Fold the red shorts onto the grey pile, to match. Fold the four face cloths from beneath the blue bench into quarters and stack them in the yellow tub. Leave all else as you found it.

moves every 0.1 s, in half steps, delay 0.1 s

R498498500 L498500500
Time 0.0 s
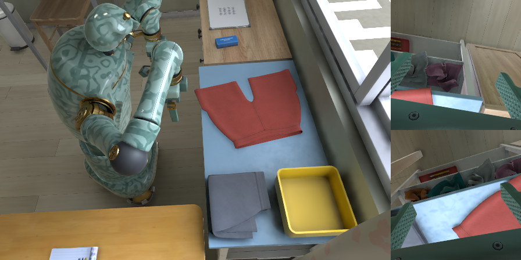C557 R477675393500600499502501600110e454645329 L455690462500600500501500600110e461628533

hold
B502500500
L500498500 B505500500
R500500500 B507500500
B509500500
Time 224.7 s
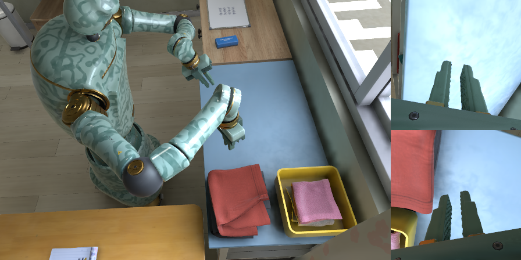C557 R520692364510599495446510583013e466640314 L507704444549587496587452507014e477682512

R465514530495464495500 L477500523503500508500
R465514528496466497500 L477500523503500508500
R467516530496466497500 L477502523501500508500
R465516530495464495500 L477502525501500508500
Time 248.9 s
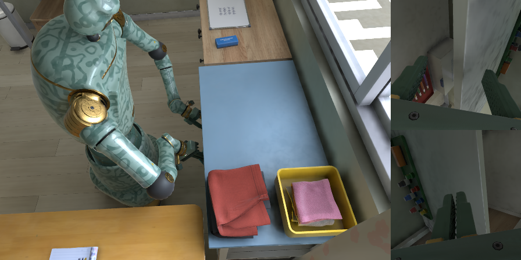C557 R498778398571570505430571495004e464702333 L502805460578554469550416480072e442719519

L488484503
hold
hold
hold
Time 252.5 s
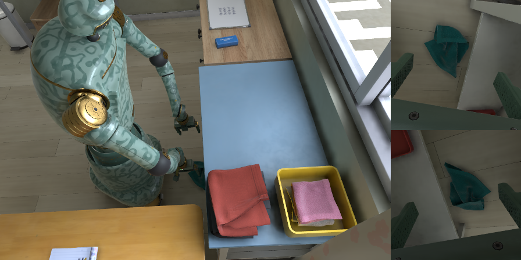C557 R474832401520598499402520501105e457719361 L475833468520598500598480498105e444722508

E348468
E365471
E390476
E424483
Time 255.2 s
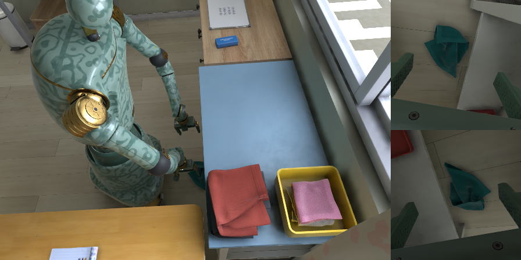C557 R474832401520598499402520501105e457719361 L475833468520598500598480498105e444722508

E630508
E607506
E582505
E554503
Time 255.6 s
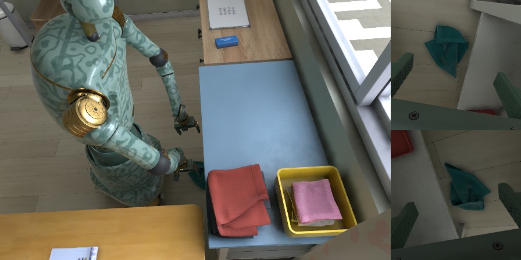C557 R474832401520598499402520501105e457719361 L475833468520598500598480498105e444722508

hold
hold
hold
hold
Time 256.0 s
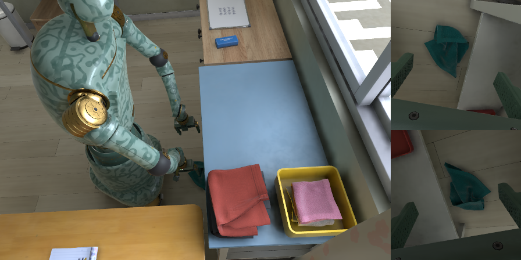C557 R474832401520598499402520501105e457719361 L475833468520598500598480498105e444722508

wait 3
E493501
E471505
E439511
E410517
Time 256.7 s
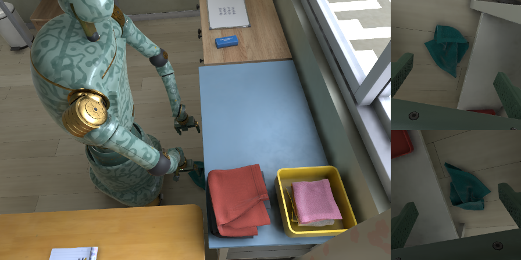C557 R474832401520598499402520501105e457719361 L475833468520598500598480498105e444722508

E396519
E403518
E431512
hold
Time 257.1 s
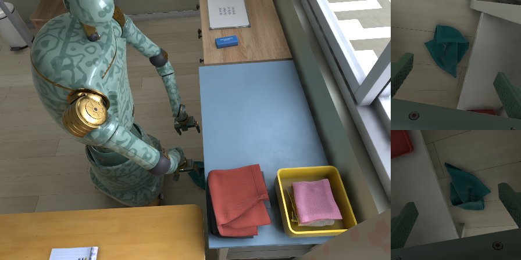C557 R474832401520598499402520501105e457719361 L475833468520598500598480498105e444722508

hold
hold
hold
hold
hold
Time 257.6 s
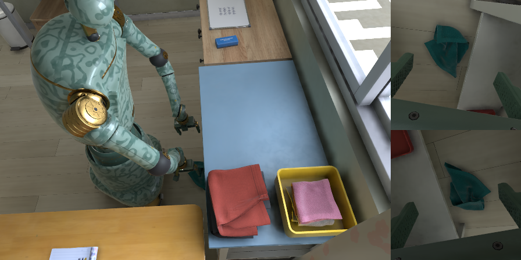C557 R474832401520598499402520501105e457719361 L475833468520598500598480498105e444722508

L502482518491490499492
L505464535481478499500
L509454547477472499492
L509454544474472499500
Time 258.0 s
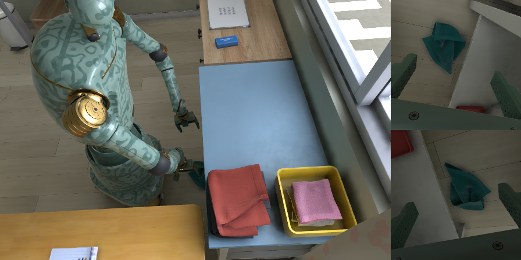C557 R474832401520598499402520501105e457719361 L475828473520598494598480509090e443720515

L509454544474472499492
L509454544476472500500
L507454546477474499500
L509454544475472498500
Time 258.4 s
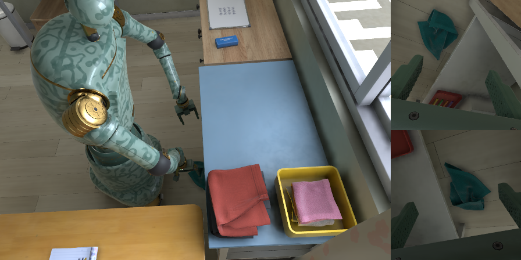C557 R474833401520598499402520501105e457719361 L477819482523596482593484532082e439713531

L507454546474472499500
L507454546476472500500
L510454546477474499497
L509456544477474499497
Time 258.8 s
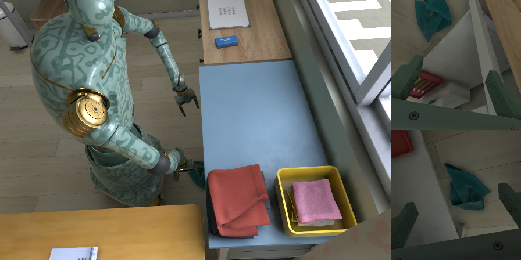C557 R474833401520598499402520501105e457719361 L478809492528591471585490552081e434706543

L510454546477474499500
L509452544477472499500
L510446538480472491500
L509442533487470484500
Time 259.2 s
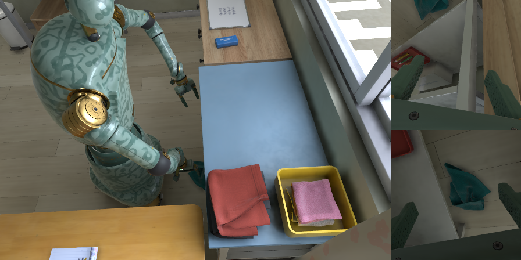C557 R474833401520598499402520501105e457719361 L481800501536585463573499569079e428698552

L510438531489470481500
L511436534492468480500
L513434535493468478500
L511434537493468478500
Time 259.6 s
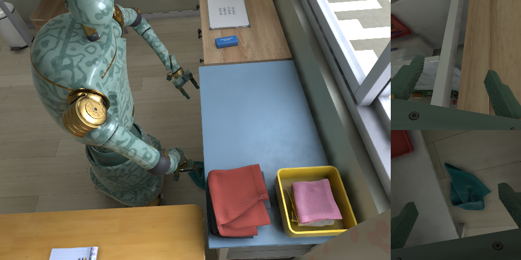C557 R474833401520598499402520501105e457719361 L483787507555577466556496583079e411697556

L511434537491468477500
L511436537490468479500
L509436537490468479500
L509436537493468478500e423518464
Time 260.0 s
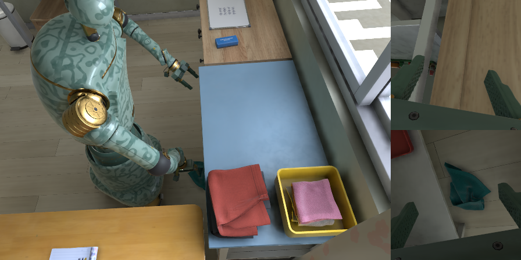C557 R474832401520598499402520501105e457719361 L486773514572565475536495593079e394697555

L507436539493466478500e427522458
L509434537493466478500e432526451
L507434539492466480500e437530443
L507432536493468478500e444530440
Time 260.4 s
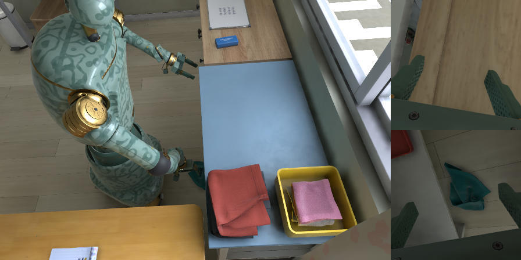C557 R474833401520598499402520501105e457719361 L488759521584552489514498599079e379701547

L504426522496474481500e457522449
L506418506498480484500
L508412496502484487500
L509412494502484487500
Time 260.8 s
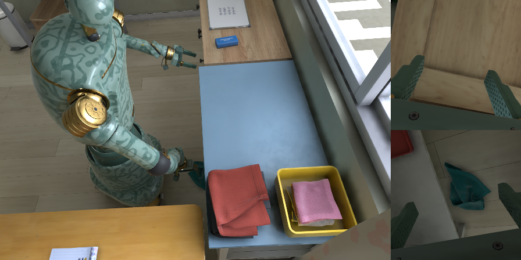C557 R474832401520598499402520501105e457719361 L489743524591541503497500600079e371704538

L509410494502484487500
L509410494502484487500
L509412494500486486500
L513420495500486486500
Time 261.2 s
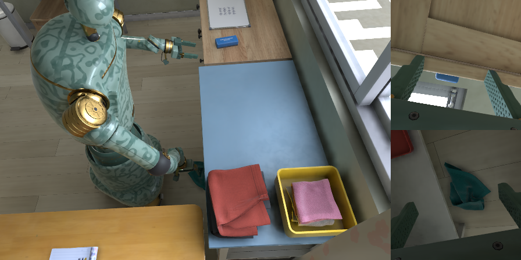C557 R474832401520598499402520501105e457719361 L491725523593533513486500599079e369708533

L529446500
L547476503e556524514
L557496505e566520520
L557500505e565518515
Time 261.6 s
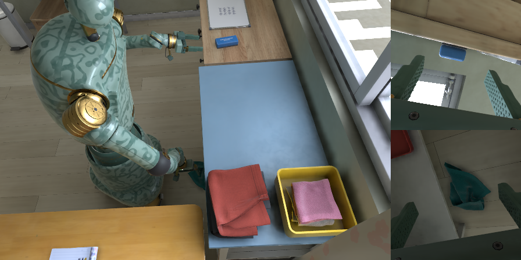C557 R474833401520598499402520501105e457719361 L498715523594528518481500598079e376714532

L557498505e564516512
L554498505e558512510
L534500504e537506506
Le512502503
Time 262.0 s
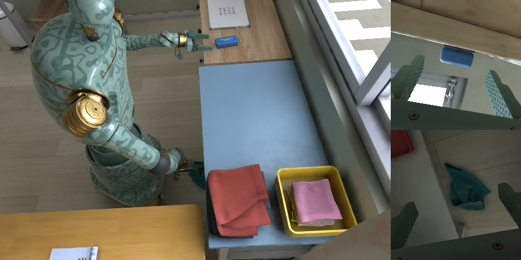C557 R474832401520598499402520501105e457719361 L510715524594528518481500598079e390717534

hold
hold
L513504502
L527510506
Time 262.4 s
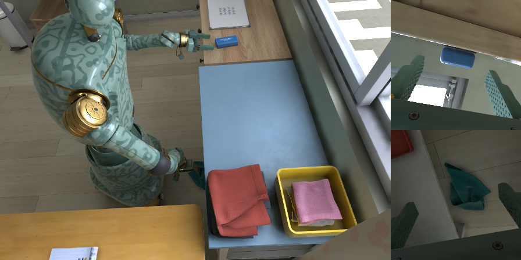C557 R474832401520598499402520501105e457719361 L510716524594528518481500598079e391718535

L533514508
L532514507
L528508505
L525504505
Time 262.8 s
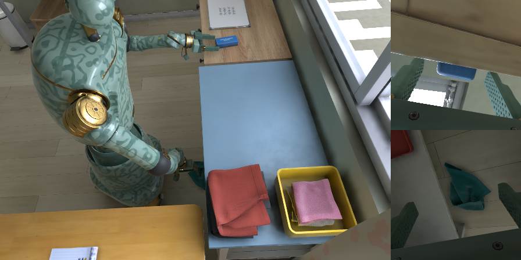C557 R474832401520598499402520501105e457719361 L517719526594528518481500598079e397719534

L524504504
L521502505
L513502502
hold
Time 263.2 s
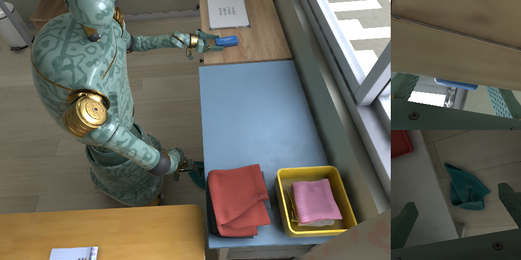C557 R474832401520598499402520501105e457719361 L522719527594528518481500598079e402720534

hold
hold
hold
L499498502500500500460
L499498502500500500460
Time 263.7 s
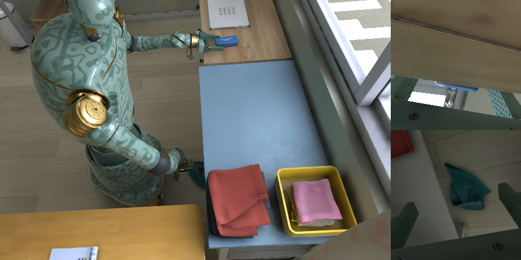C557 R474832401520598499402520501105e457719361 L522719527594528518481500598077e402720534

L498500499500500500460
L498500499500500500490
L498500499500500500490
L500500500500500500490
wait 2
L500494500
L500488500
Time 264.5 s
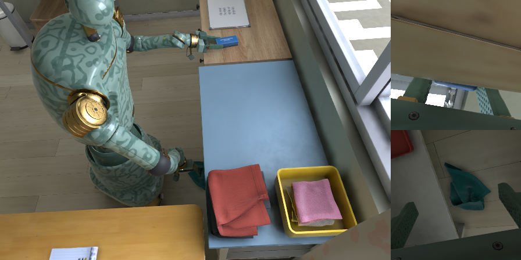C557 R474832401520598499402520501105e457719361 L522719527594528518481500598050e402720534

L500488500e502494508
Le499494504
hold
L498498499
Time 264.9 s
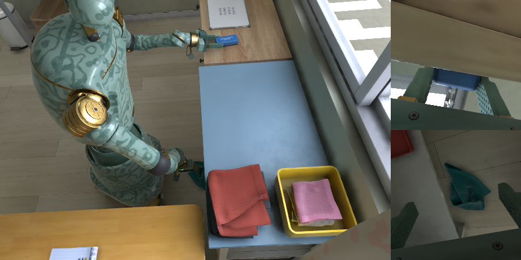C557 R474832401520598499402520501105e457719361 L522718527594528518481500598050e403719535

L498496499
L500478500498500503500
L500458500497500508500
L498448499497500512500
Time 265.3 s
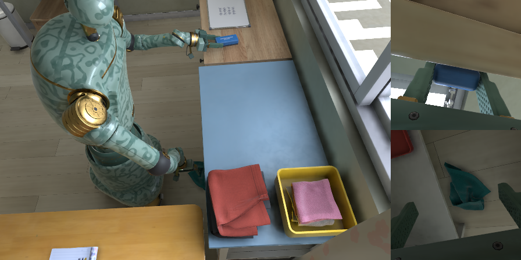C557 R474833401520598499402520501105e457719361 L522716527594529518481500598050e403718536

L498448499498500513500
L499448497498500513500
L498452499497500515500
L484464502497502522500
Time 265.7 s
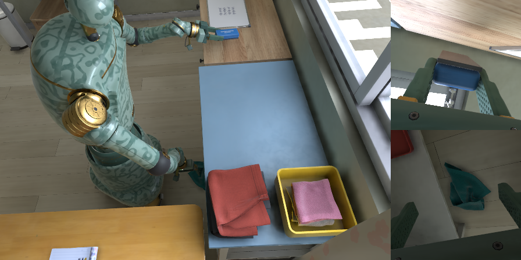C557 R474832401520598499402520501105e457719361 L522706526591538518481500598050e411714541

L471476504494504530500e529456543
L463482504493506536500e528446548
L462484506493506539500e529442546
L461484505495506540500e527436545
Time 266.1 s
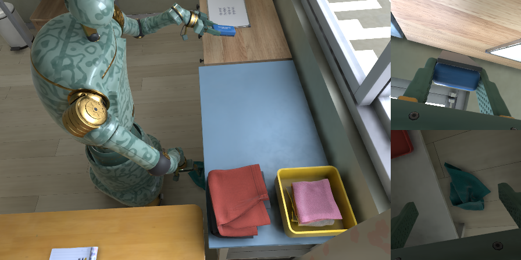C557 R474833401520598499402520501105e457719361 L517700527582555515482500598050e417706548

L459484506493506539500e523428545
L459482506493506539500e519420544
L458484505494504537500e514418541
L450494502494504537500e503424536
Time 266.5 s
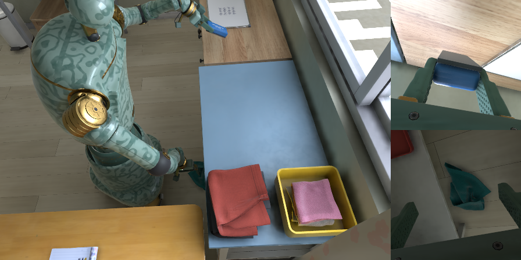C557 R474832401520598499402520501105e457719361 L509697529564576509487500599050e422692558

L441508498495504535500e490432529
L437514496495504535500e487438523
L436514495495504535500e485444519
L436514495495502535500e487448515
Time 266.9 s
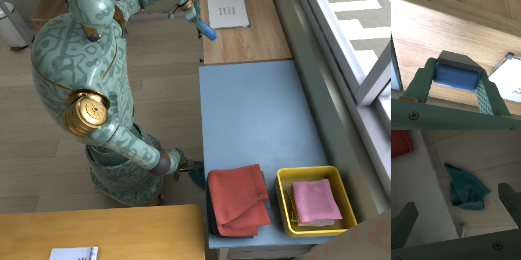C557 R474832401520598499402520501105e457719361 L498697529543590505489499599050e421678564

L435514497497502537500
L435512497497504537500
L438518495496504534500
L457550485496502524500
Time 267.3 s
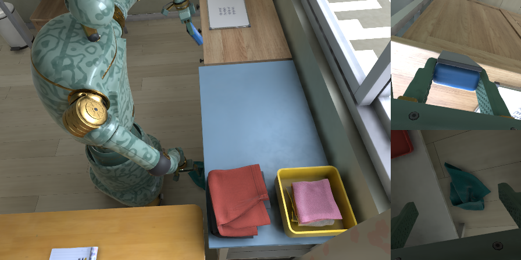C557 R474833401520598499402520501105e457719361 L485700528520598503492499600050e418668567

L480584477498500513500e500544493
L490600472497500508500
L493600471498502506500
L493600471499502504500
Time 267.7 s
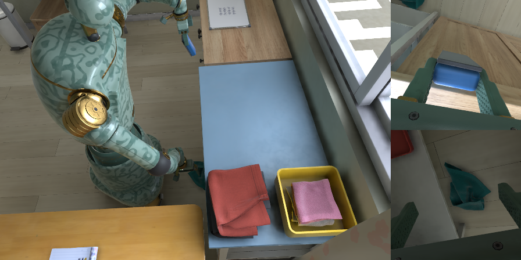C557 R474833401520598499402520501105e457719361 L479715524507600500493500600050e418673566

L494602469499502504500e499580470
L493600471499502504500e495582465
L493600471499500504500e493578461
L493600471501500506500e491574460
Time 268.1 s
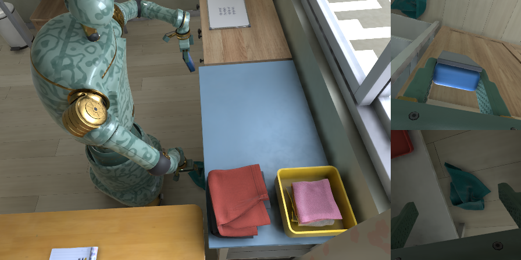C557 R474832401520598499402520501105e457719361 L478736518503600500494500600050e418689560

L492598468e491570456
L494594459e489568452
L495588451500502500500e493566447
L497586445
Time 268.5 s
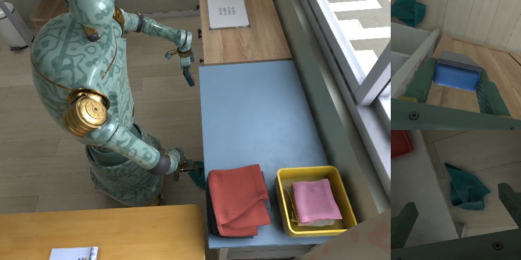C557 R474832401520598499402520501105e457719361 L476757511500600500495500600050e416704551

L498586443
L498584443
L498584443
L498584443
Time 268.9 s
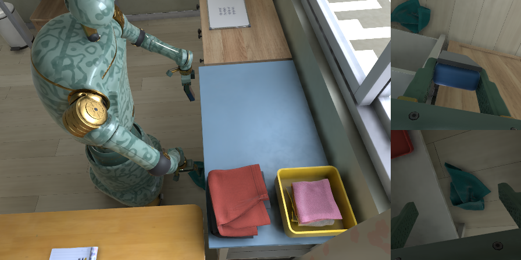C557 R474832401520598499402520501105e457719361 L476775500499600500496500600050e415716539

L498586443
L497586445
L497584445
L498584443
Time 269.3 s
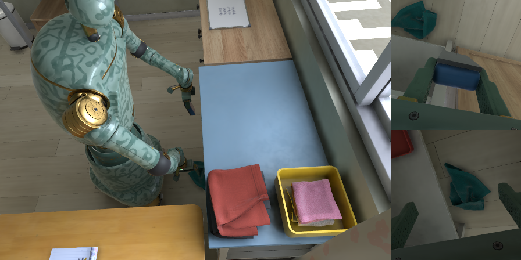C557 R474832401520598499402520501105e457719361 L475794488499600500496500600050e416724526

L500578447
L501550467
hold
L500500500
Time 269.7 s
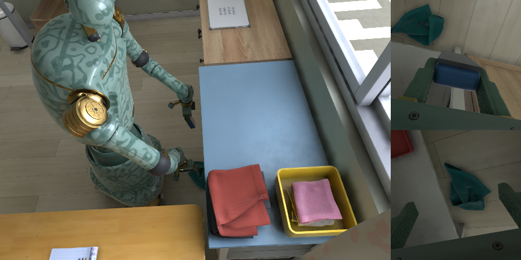C557 R474833401520598499402520501105e457719361 L474809478500600500496500600050e418728515

hold
L500500500500498500500
R497506501e493510496 L500506500
R496518499502500501500e486528488 L498516499e494520494
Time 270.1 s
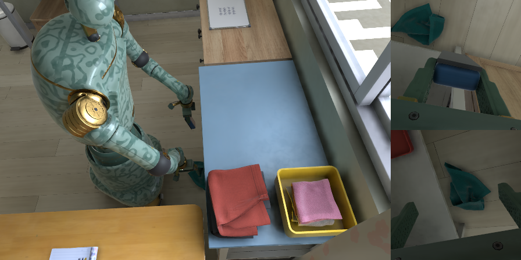C557 R474833401520598499402520501105e457719361 L474809478500600500495500600050e418728515

R496532499e483544482 L497528501e491536492
R496540499499500502500e486556481 L497540501499500502500e491546492
R496550499e485562487 L499550502e494550491
R497554501e483564493 L499554502e497550491
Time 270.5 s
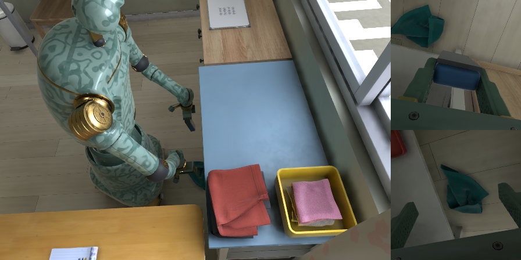C557 R473840401519598499402519501105e454727358 L474817478499600499495501600050e417735514

R497550501e490558490 L497548501e497548493
R497546501502500501500e492556490 L498546499e498548496
R498542499e495552487 L500542500e498546496
R497542501e495552489 L500540500e498544496
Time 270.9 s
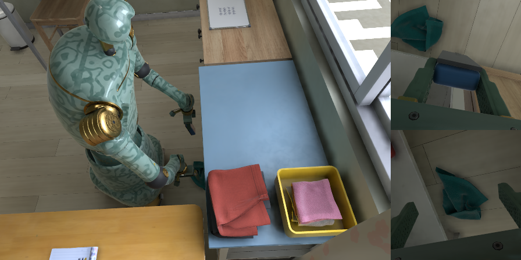C557 R473850401518598500402518502105e452740357 L473827478499600499495500600050e416745512

R497542501e494552491 L499542502502500501500e498544496
R499540502e495552489 L499540502e498544496
R500540500e495552489 L500540500e497544498
R497542501e494552491 L498542499e495544497
